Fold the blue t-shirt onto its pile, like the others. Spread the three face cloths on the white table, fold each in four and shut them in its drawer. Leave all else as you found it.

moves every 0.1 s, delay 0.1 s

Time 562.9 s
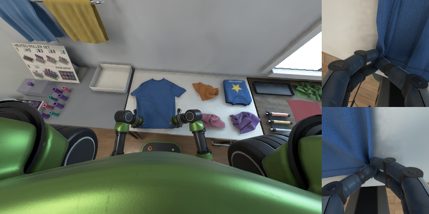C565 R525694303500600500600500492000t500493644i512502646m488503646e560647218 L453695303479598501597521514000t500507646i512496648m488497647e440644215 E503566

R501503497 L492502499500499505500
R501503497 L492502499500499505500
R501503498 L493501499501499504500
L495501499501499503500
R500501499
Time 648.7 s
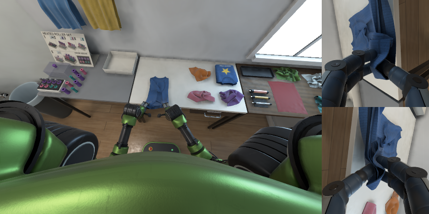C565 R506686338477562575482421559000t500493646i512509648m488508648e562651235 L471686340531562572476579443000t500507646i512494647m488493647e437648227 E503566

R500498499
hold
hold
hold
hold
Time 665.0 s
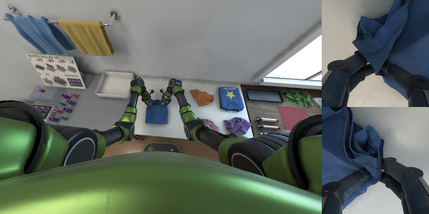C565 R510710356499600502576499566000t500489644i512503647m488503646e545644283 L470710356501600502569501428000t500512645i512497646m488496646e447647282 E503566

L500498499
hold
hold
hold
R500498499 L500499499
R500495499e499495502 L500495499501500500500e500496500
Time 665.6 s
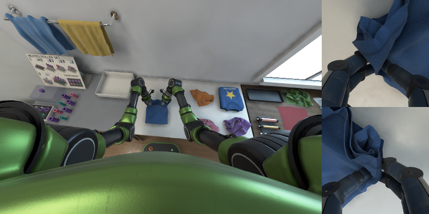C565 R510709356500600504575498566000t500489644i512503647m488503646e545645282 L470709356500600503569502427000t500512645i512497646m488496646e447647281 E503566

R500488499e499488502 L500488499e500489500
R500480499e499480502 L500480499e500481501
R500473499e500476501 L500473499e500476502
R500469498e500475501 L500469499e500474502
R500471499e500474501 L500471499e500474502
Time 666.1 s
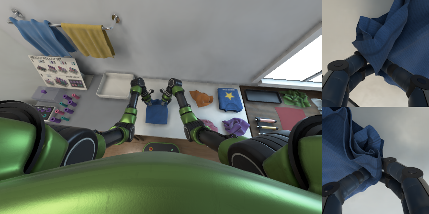C565 R510709356500600504575498566000t500489644i512503647m488503646e545645282 L470709356500600504569502427000t500512645i512497646m488496646e447647280 E503566

R500472499e499474502 L500472499e500474502
R500474499e499474502 L500474499e500474502
R500474499e500474502 L500474499e500474502
R501476499e500474502 L500475499e500474502
R501475499e500474502 L500474499e500474502
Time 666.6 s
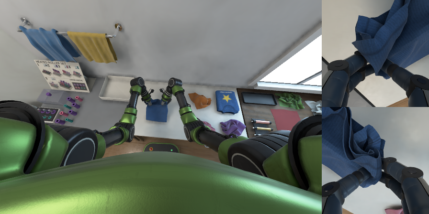C565 R510707356500600504575498566000t500489644i512503647m488503646e545645282 L470708356500600504569502427000t500512645i512497646m488496646e447647280 E503566

R501475499e500474502 L500475499e500474502
R500475499e499474502 L500476499e500474502
R500479499e499474502 L500480499e500474503
R500486499e499480503 L501486499e500480503
hold
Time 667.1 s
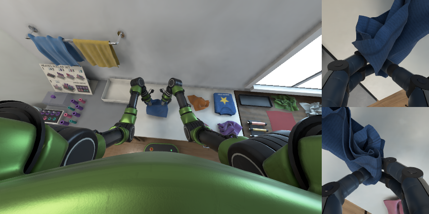C565 R510708356500600504575498566000t500489644i512503647m488503646e545645282 L470709356500600504569502427000t500512645i512497646m488496646e447647281 E503566

hold
hold
L500498499
hold
hold
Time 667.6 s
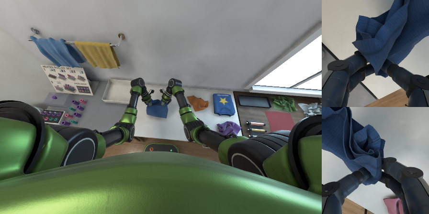C565 R510709356500600504575498566000t500489644i512503647m488503646e545645282 L470710356500600504569502427000t500512645i512497646m488496646e447647281 E503566

hold
hold
hold
hold
hold
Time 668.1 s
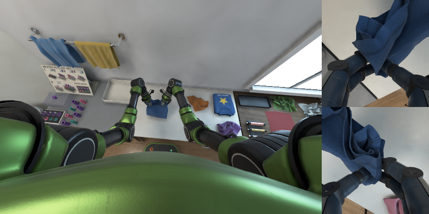C565 R510709356500600504575498566000t500489644i512503647m488503646e545645282 L470709356500600504569502427000t500512645i512497646m488496646e447647281 E503566

hold
hold
hold
hold
hold
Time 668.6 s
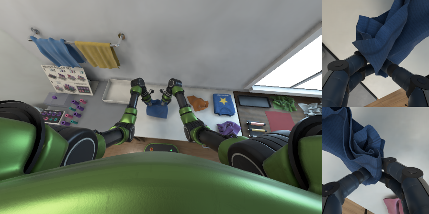C565 R510709356500600504575498566000t500489644i512503647m488503646e545645282 L470709356500600504569502427000t500512645i512497646m488496646e447647281 E503566

hold
hold
hold
R500498499502500500500 L500498499502501500500
R501496498504499500500 L500496499504501499500
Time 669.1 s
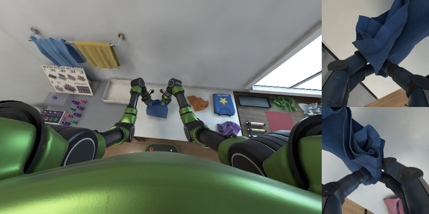C565 R510709356500600504575498566000t500489644i512503647m488503646e545645282 L470709356500600504568502427000t500512645i512497646m488496646e447647281 E503566

R501495498508498501500 L499494500508502498500
R501493498511497501500 L499493500511503497500
R501491499514496502500 L499491500514504497500
R501489499517495502500 L499489502516505496500
R502488500518492502500 L499487503517508496500
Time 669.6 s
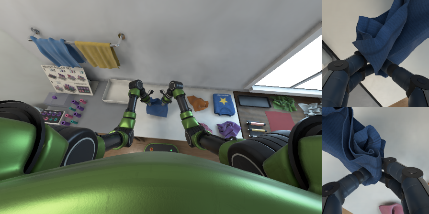C565 R510707356497598519572489568000t500489644i512503647m488503646e546647275 L469707357505598519566511425000t500511645i512497646m488496646e446649274 E503566

R502487501517489502500 L499487503517510497500
R502486503516487501500 L499486504516513498500
R502485505515486501500 L499486505515514498500
R502485506514485500500 L499485506514515498500
R502485506514484500500 L499485506514516499500
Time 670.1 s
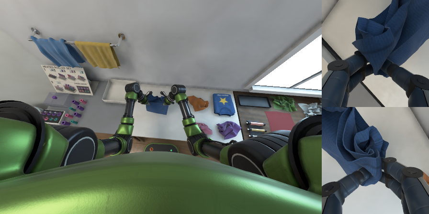C565 R510700359489590542560472575000t500489644i512503647m488503646e549650265 L469700360515590541552528419000t500511645i512497646m488496646e445651266 E503566

R502485506514484500500 L499485506514516499500
R502484506514484500500 L499484506514516499500
R503484506513484498500 L499484506513516500500
R503485506512484497500 L499484507512517502500
R502484507512483496500 L499485507512517503500
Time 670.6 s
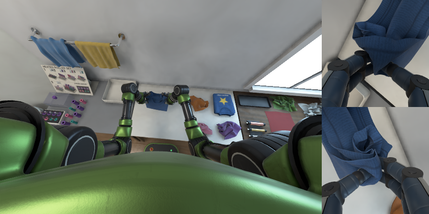C565 R511693362477579556539455580000t500490644i512503647m488503646e550651261 L469693363528579554531545417000t500511645i512497646m488496646e444651262 E503566

R502485508511483495500 L499484508512517504500
R502484508511483495500 L499485507511517503500
R502485507510484496500 L499485507510516503500
R502487505509486496500 L499486506509514503500
R502488505508488497500 L499488505508512503500
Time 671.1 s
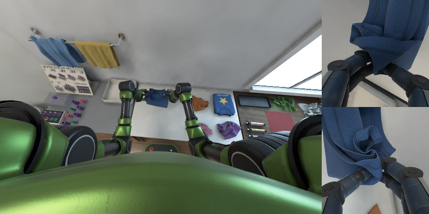C565 R511687366466571562515439578000t500490644i512503647m488503646e551651262 L469687367540571558507560421000t500511645i512498646m488496646e444651263 E503566

R501491504506491497500 L500491504506509502500
R501493502504493498500 L500494502505506501500
L500496501
hold
L500498499500501500500
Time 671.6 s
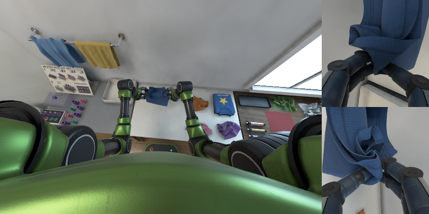C565 R512683368461568562503433575000t500490644i512503647m488503646e551650263 L469684369545568559497567426000t500511645i512498646m488496646e444651265 E503566

R500499499
hold
hold
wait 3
B500499500
B501494500
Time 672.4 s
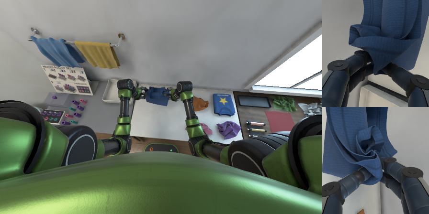C565 R512683368461568562503433575000t500490644i512503647m488503646e551650263 L469683369545568558497567425000t500511645i512498646m488496646e444651265 E503566

B502484500
B503474500
B504465500
B505457500
B505449500
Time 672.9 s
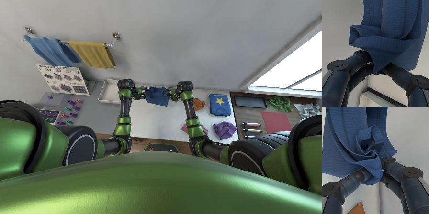C565 R513683368461568562503433575000t500490644i512503647m488503646e550650263 L470683369545568558497567425000t500511645i512498646m488496646e443651265 E503566

B506444500
B506440500
R500499499 B507438500
B507436500
B507436500
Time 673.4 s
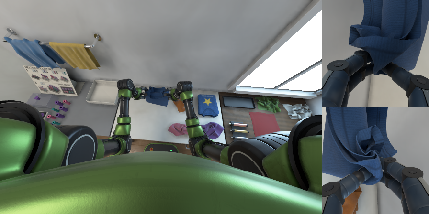C565 R512683368461568562503433575000t500490644i512503647m488503646e547650263 L469683369545568558497567425000t500511645i512498646m488496646e440651265 E503566

B507438500
B507441499
B506446499
B505452500
B504460500
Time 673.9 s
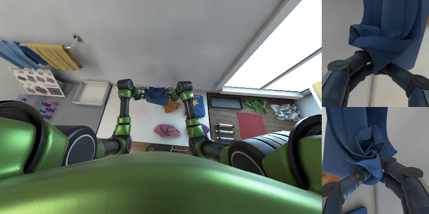C565 R511683368461568562504434575000t500490644i512503647m488503646e546650262 L468683369545568558496566425000t500511645i512497646m488496646e440651265 E503566

B503468500
B502478500
B501487500
hold
hold
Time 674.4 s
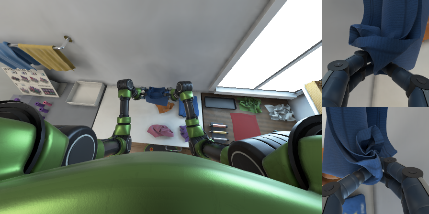C565 R511683368461568562504433575000t500490644i512503647m488503646e549650263 L468683369545568558496567425000t500511645i512497646m488496646e442651265 E503566

B501500500
B501498500
B500496500
B500495500
B501494500
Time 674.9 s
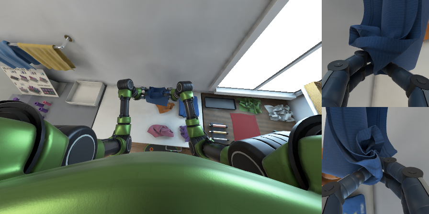C565 R512683368461568562503434575000t500490644i512503647m488503646e551650263 L469683369545568558497566425000t500511645i512497646m488496646e444651265 E503566

B501494500
B501493500
B501493500
B501492500
B501492500
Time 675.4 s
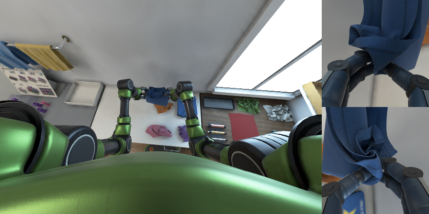C565 R512683368461568562503433575000t500490644i512503647m488503646e550650263 L469683369545568558497567425000t500511645i512497646m488496646e443651265 E503566

B501491500
B501490500
B501490500
B501490500
B501490500
